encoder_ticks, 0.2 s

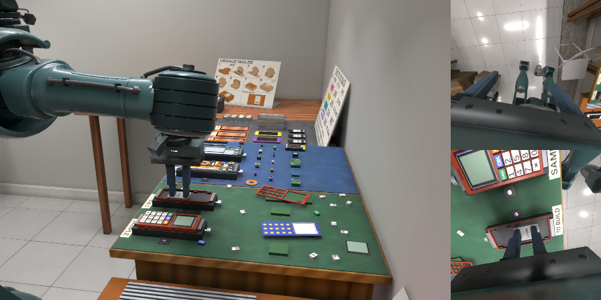R joints 103 88 -117 129 -99 78 -157, 310 -356 35, 0 0 -100, -32 95 0, 21. L joints 122 49 -90 125 -58 98 -102, 313 163 268, 0 0 -100, 0 -100 0, 110. Torso joints 370. Base. Camera -349 -828 428, 83 44 -34, 47 -88 0
3215,3051,713,3519,922,2939,267,21,3438,2601,1028,3465,1384,3159,891,110,370,0,0,2048

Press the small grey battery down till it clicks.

3226,3071,732,3515,938,2964,273,21,3439,2601,1029,3465,1386,3160,891,110,369,0,0,2048
